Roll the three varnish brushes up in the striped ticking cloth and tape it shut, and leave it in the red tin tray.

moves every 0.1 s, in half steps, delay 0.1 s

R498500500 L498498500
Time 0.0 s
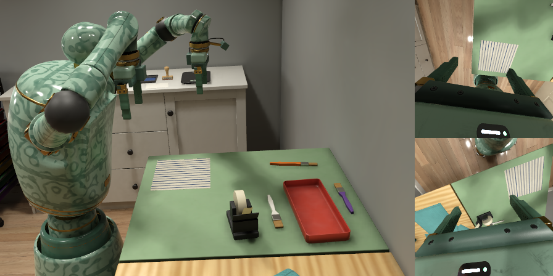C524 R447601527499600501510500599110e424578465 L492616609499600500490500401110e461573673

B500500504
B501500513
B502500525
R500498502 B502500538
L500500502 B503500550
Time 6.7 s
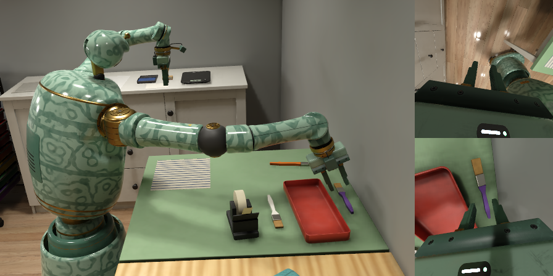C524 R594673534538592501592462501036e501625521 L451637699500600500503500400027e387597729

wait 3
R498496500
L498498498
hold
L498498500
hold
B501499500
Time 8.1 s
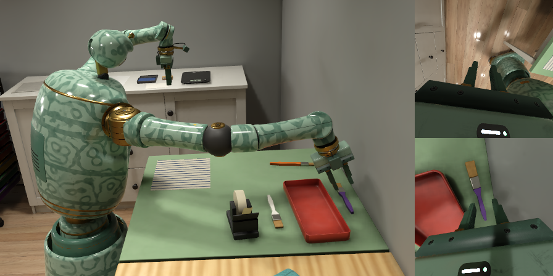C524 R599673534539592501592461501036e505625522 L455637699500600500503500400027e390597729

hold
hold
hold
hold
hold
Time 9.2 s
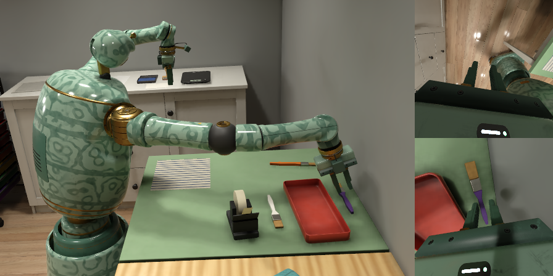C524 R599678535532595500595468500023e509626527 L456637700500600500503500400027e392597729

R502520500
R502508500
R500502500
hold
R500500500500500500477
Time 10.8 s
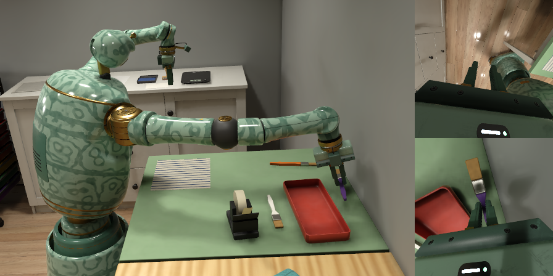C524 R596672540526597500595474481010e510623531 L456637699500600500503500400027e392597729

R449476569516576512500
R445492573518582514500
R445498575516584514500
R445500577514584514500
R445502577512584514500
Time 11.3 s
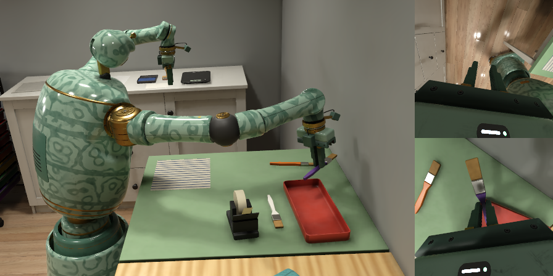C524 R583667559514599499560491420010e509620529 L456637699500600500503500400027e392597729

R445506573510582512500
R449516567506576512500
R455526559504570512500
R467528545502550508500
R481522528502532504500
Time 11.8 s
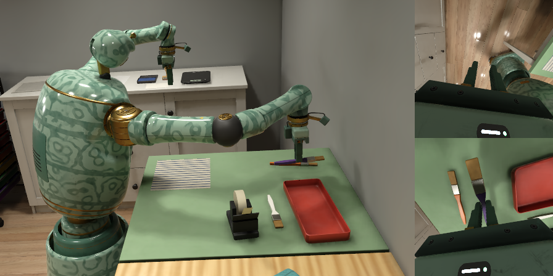C524 R570671576502600500496500400010e511623533 L456637700500600500503500400027e392597729

R490510512
R496502502
R498498498500500500500
hold
R500498504
R505500528
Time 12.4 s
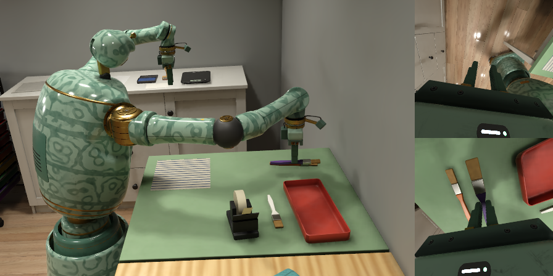C524 R568673579500600500486500401010e511624534 L456637699500600500503500400027e392597729

R509502556500502500500
R511504570
R509504566500502500500
R505508540
R502514514
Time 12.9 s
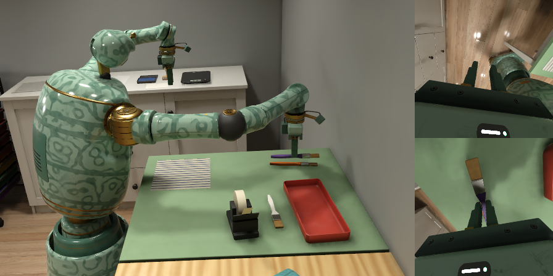C524 R570674593499600500485500401010e514624546 L456637700500600500503500400027e392597729

R500522500
R498524500
R498520500
R498512500500500500510
R498504498500500500509
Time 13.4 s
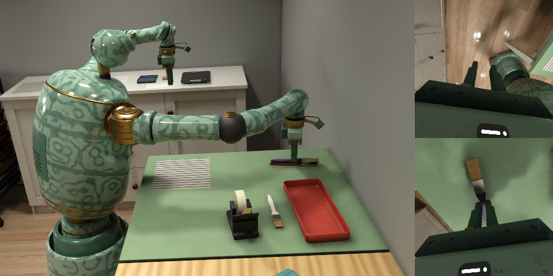C524 R571680594500600500485500401011e514627548 L456637700500600500503500400027e392597729

hold
hold
R500500500
R500506500
R500514500
R498516500
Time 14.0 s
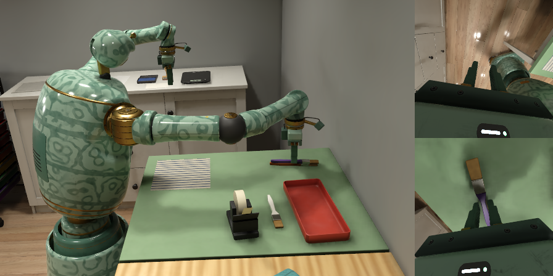C524 R571681594500600500485500401019e514628548 L456637700500600500503500400027e392597729

R498514500
R498508498
hold
hold
R500498500500500500481
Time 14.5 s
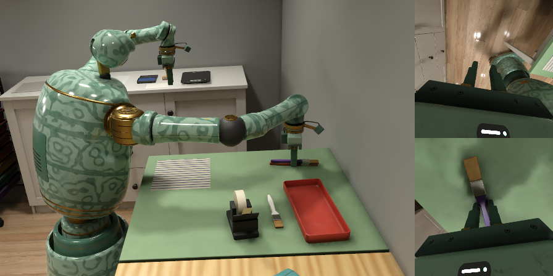C524 R570684594500600500485500401019e514630548 L456637700500600500503500400027e392597729

hold
hold
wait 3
R498488500500498500500
R498474500500494500500
R498460498500478500500
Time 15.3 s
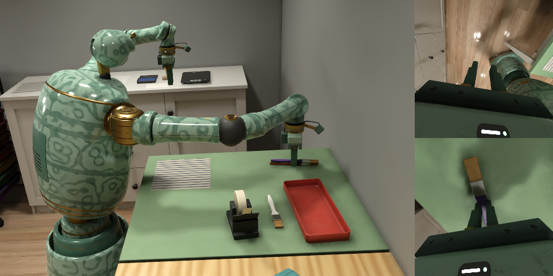C524 R571684594499600500485500401011e514629548 L456637699500600500503500400027e392597729

R498454496500460500500
R498458496500440500500
R498466496500426502500
R498478496500420502500
R498486496500418502500
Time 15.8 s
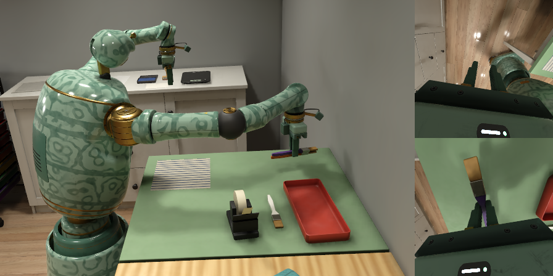C524 R570674593500600500527500404011e514623547 L456637699500600500503500400027e392597729

R498492496500416502500
R498496498500416500500
R496498496500416500500
R496496496500416502500
R496494496500420502500
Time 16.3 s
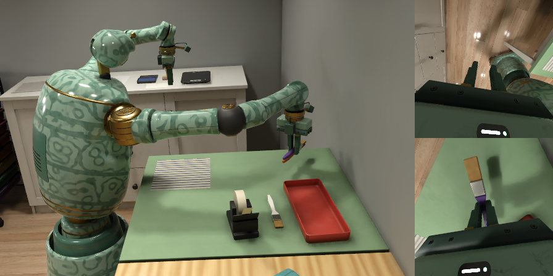C524 R570672592500600500586500450011e514620546 L456637700500600500503500400027e392597729

R496496498498426500500
R498496498500444500500
R500496498500464500500
R500498498500482500500
R498498500
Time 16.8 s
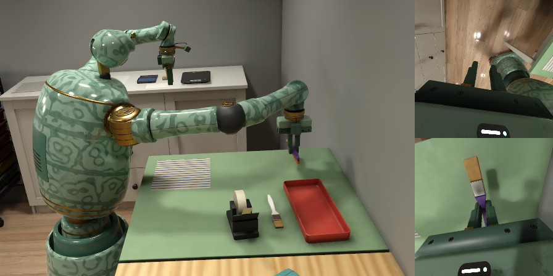C524 R570671592500600500600500505011e514618545 L456637700500600500503500400027e392597729

hold
R498498500500500500500
hold
B497496500
B491490499
B484482499
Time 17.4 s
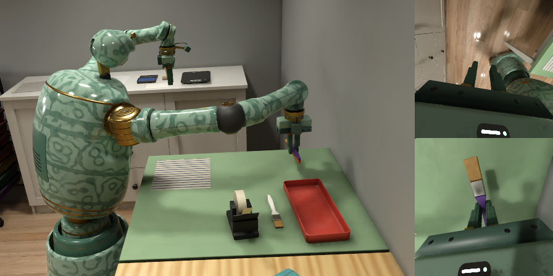C524 R569671592500600500600500507011e513618545 L456637699500600500502500400027e392597729

B477476498
B471470498
B468465498
B465461498
B462459497
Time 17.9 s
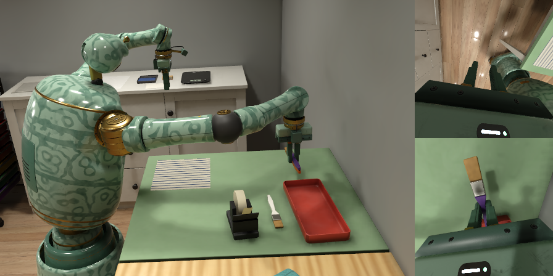C524 R566671572500600500600500507011e510618526 L453637681500600500502500400027e389597710

B460457497
R498496498 B461457497
B463460497
B466463497
B469466498
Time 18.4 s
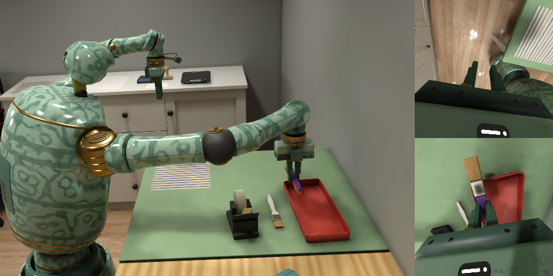C524 R560671540500600500600500506011e503618495 L449637650500600500501500400027e385597681

B474472499
B480479499
B487486499
B494493499
hold
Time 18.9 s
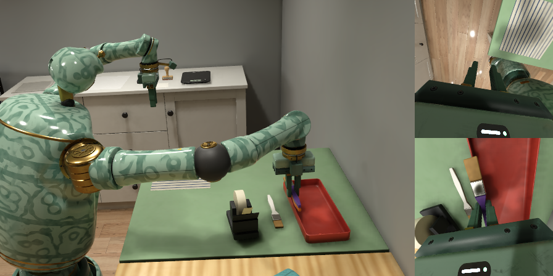C524 R556671521500600500600500505011e499618476 L446637631500600500500500400027e382597663

hold
hold
hold
R472504501
R444510505500498500500
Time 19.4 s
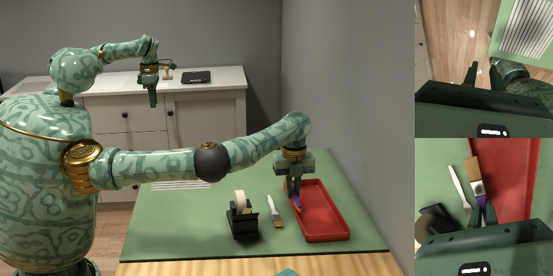C524 R556671521500600500600500505011e499618476 L446637631500600500500500400027e382597662

R430514505
R434514505
R458516503
R484520500
R496526500
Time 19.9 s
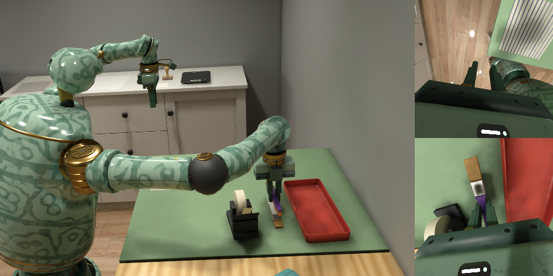C524 R543675522500600500600500506011e497620465 L446637631500600500500500400027e382597662

R498530500
R500522500
R500514500502498498510
R498504500502498500508
R498502498500500500500
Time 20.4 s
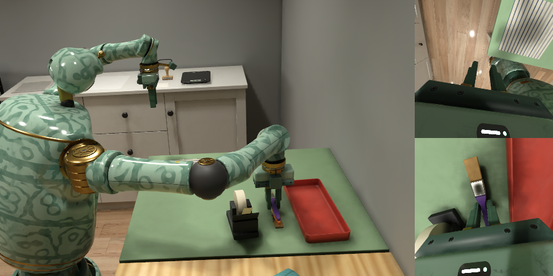C524 R542681522500600500600500506021e497623465 L446637631500600500500500400027e382597662

R500504500
R500510500
R498512500
R498510498
hold
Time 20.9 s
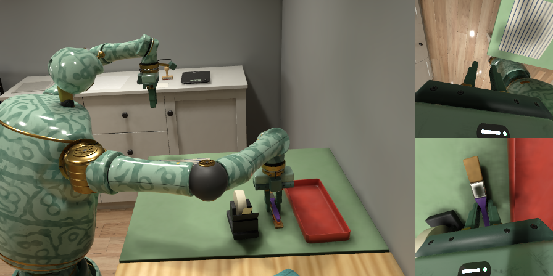C524 R542683522500600500600500506019e497624465 L446637631500600500500500400027e382597662

R500500500
R500500500500500500481
hold
hold
hold
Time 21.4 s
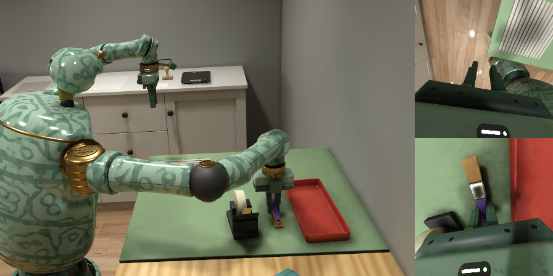C524 R542684522500600500600500506011e497625465 L446637631500600500500500400027e382597662

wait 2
R498486500
R498468500
R494444504500498500500
R486428510500492500500
R468430525500482500500
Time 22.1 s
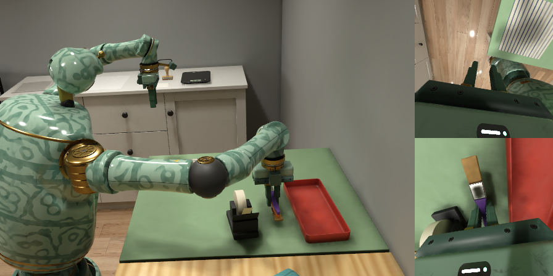C524 R542676522500600500600500508011e497622465 L446637631500600500500500400027e382597662

R449448541500472500500
R429470557500460500500
R415488570500450502500
R407496576500448502500
R407498576500448502500
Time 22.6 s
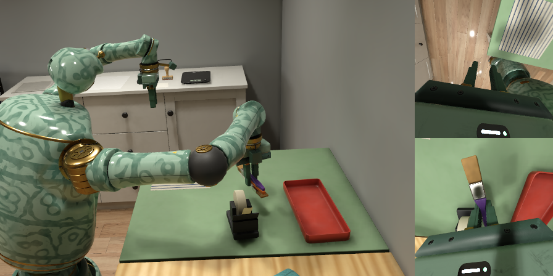C524 R525667536500600500592500540011e497616468 L446637631500600500500500400027e382597662

R407498576502448502500
R407500574502448502500
R407500574500448502500
R407498576500448500500
R407498576502446500500
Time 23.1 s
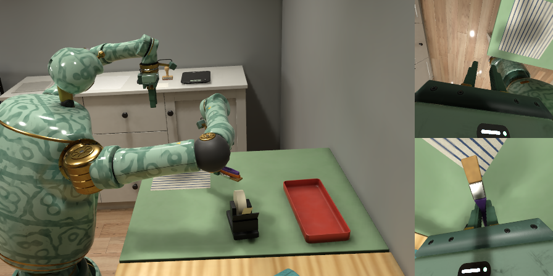C524 R501667556500600499563500578011e500614481 L446637631500600500500500400027e382597662

R409498574502448502500
R407498574500448502500
R407500576500448500500
R415504570500452500500
R427506559500458502500
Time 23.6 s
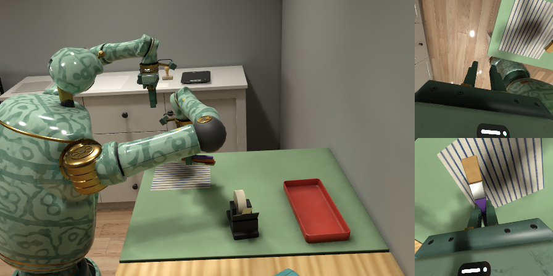C524 R477667575501600500519500598011e498612503 L446637631500600500500500400027e382597662

R449510541502472502500
R468510525502482500500
R488506510
R496502502
hold
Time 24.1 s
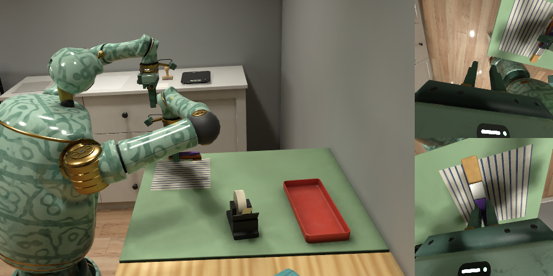C524 R467669583500600500500500600011e495612516 L446637631500600500500500400027e382597662

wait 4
R500498498
hold
hold
hold
R502510500
R506524502
R510540504500498500500
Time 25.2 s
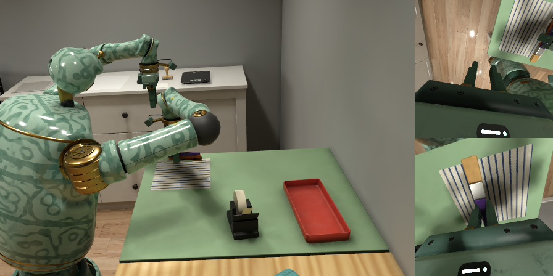C524 R467670583500600500500500600011e495613516 L446637631500600500500500400027e382597662

R510550506
R508548504
R504536502
R500524500
R500514498500500500510
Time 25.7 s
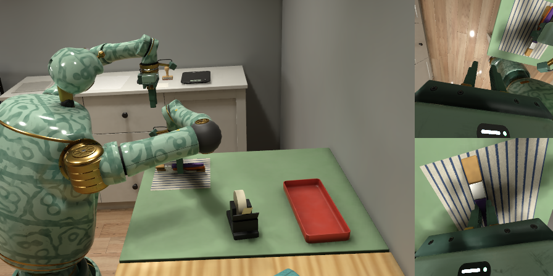C524 R470682584500600500500500600011e495620517 L446637631500600500500500400027e382597662

R500506498500500500509
hold
hold
hold
hold
R498486500e500500500 L486512498
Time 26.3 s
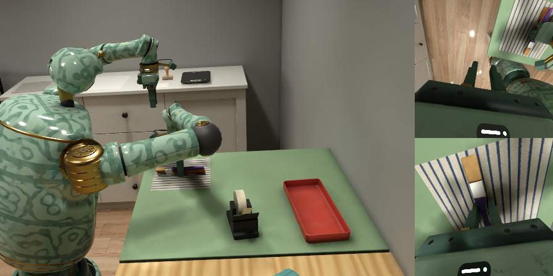C524 R470684584500600500500500600020e495621517 L446637631500600500500500400027e382597662

R498472500 L468528497
R500452502 L446552495
R506438508 L432570491
R519444528 L446578479
R533462551500500500503 L475580464500500500500
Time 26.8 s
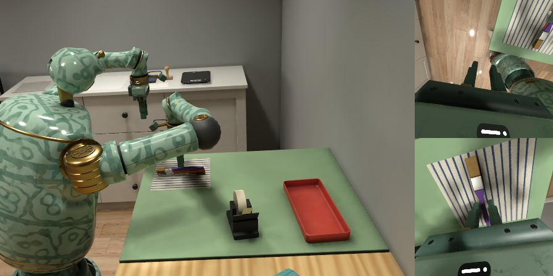C524 R471673586500600500499500600020e495616517 L434649630500600500500500400027e374603666

R549486571 L521578450
R562504583500500498503 L557572437
R564516583 L569568437
R559522579 L565566445
R545530559 L547564465
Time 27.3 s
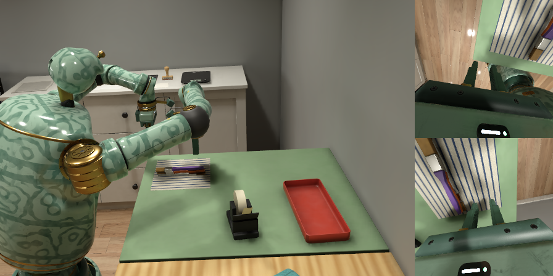C524 R484672605499600499500501600026e487614531 L443669615499600500500500400027e387612665

R527536536 L532556483
R512536516 L518542494
R504526506 L510526498
R500514502 L504512500
hold
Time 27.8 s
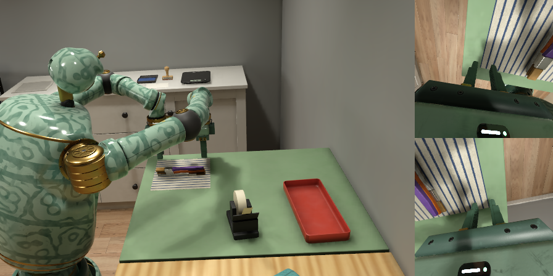C524 R490680612499600500500500600026e481620540 L450681612500600500500500400027e397620662

hold
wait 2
L500500498
R498506498 L504510494
R498514498500500498500 L508520490
R498518498 L506522492
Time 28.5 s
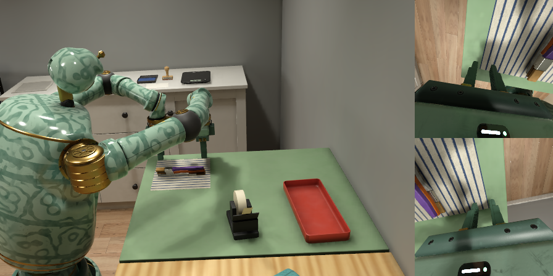C524 R489681612500600500500500600026e481621540 L450682612500600500500500400027e398621661

R498518500 L502518496
R498512500 L500512498
R500508500 L498508498
R500508500
R500506500500500500497 L498506500500498500497
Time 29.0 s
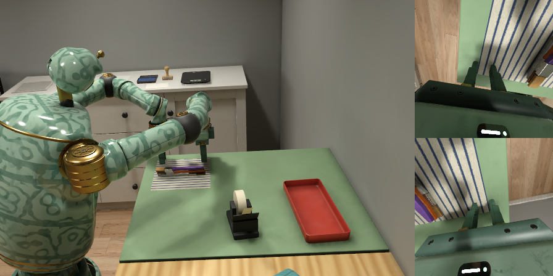C524 R489684612501600500500500600026e481623540 L451686610500600500500500400027e399623661

R500506498 L498506498
R500506494502500500494 L500504496502500500492
R500504494 L500504494
R500504494500500500494 L500504494502500500497
R500504492 L498504492
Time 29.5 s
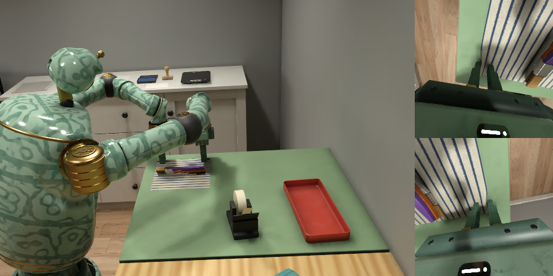C524 R489684611501600500500500600019e482622539 L451686610501600500501500400016e400623660

R500504492500500500496 L498504492500500502495
R500504492 L498504492
R502504492500500500495 L500504494500500500495
R500504492 L500504492
R500504492
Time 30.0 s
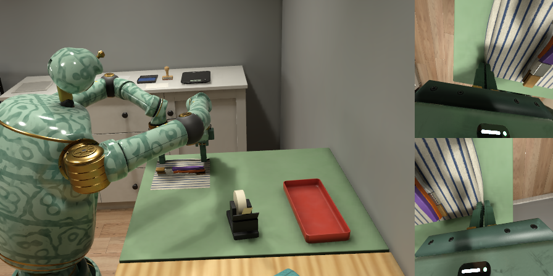C524 R489684610501600500500500600005e484622538 L451686608500600500501500400002e401623660

L498504496
hold
hold
R502494496 L498494494
R502480490500500502500 L498480488500502502500
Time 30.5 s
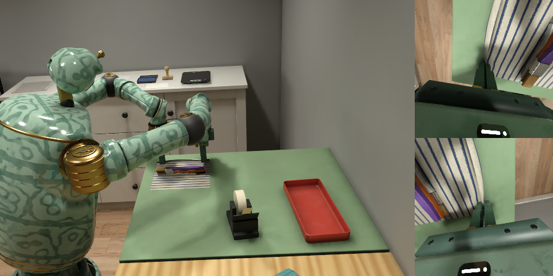C524 R489684609500600500500500600005e484622537 L451686607500600500501500400002e401622659

R500458478 L500460478
R497444466 L499444466
R497440454502500500500 L501438452502500500500
R499444442506500500500 L501444442504500500500
R499456432512500502500 L501456432510500502500
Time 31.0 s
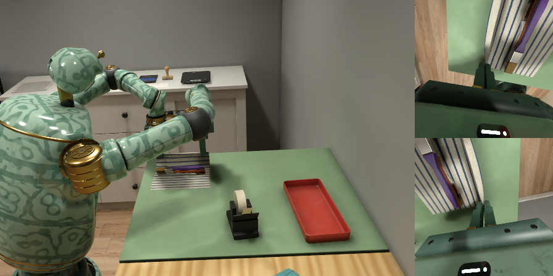C524 R489672601500600502499498600005e489615529 L451674599500600501500501400002e406614656

R497468426516500502500 L501468426518500502500
R497490424522500502500 L501488424524500500500
R497510430526500504500 L499508428528500499500
R497530442526500504500 L499528440526500500500
R497542454524500502500 L499542456522500500500e549502421
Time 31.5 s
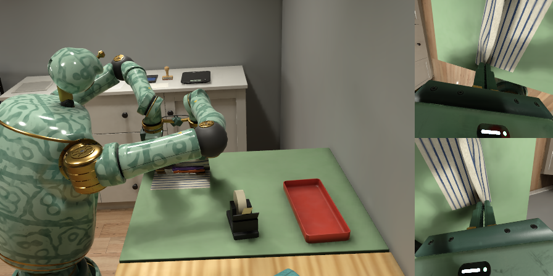C524 R489669582500598521500479598005e499615502 L451670580499598521500521402002e421599635

R498542476516500500500 L500544476514500500500e533520453
R498540490508500500500 L498540490508502500500
R498528498 L498528498
R498518500 L498518502
R498506502
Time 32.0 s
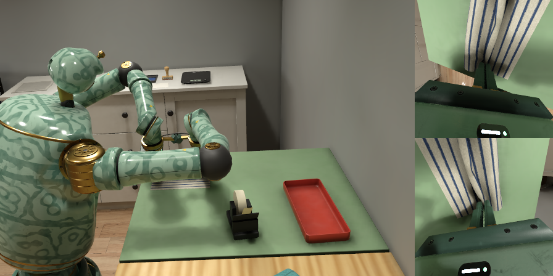C524 R489679578500595531500469595005e501625489 L451680576499595531499531405002e429603623

R498502502
hold
hold
R500502496500500500510 L500502496500498500510
R500506490500500500511 L500506492500498500514
R500508486 L500510488498500500500
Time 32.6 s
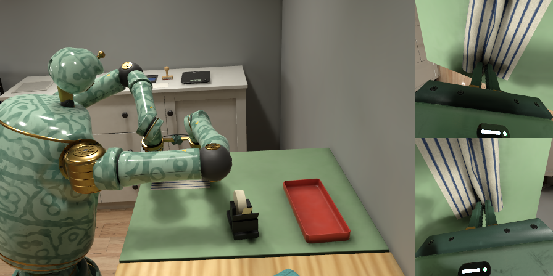C524 R489680577500595531500469595016e501625489 L451681576499595530500531405016e429603623

R500508486496500500500 L498510484496502500500
R500506480488500500500 L498506480488500498500
R501504472478500500507 L497504472480500498507
R501502458470500499500 L497502460470500501500
R501498448466500499504 L497500448466500501504
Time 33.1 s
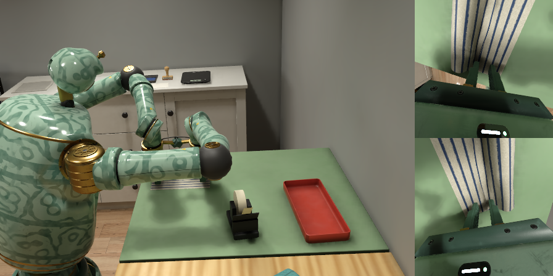C524 R490682572500598520500480598023e501624488 L451683570500598520500520402023e430607624

R501496450470500501500 L499496452470500499500
R499496462478500500500 L499496464478500498500
R498498480488500500500 L500498480488500500500e500522506
R500498494494500500500
R500498500
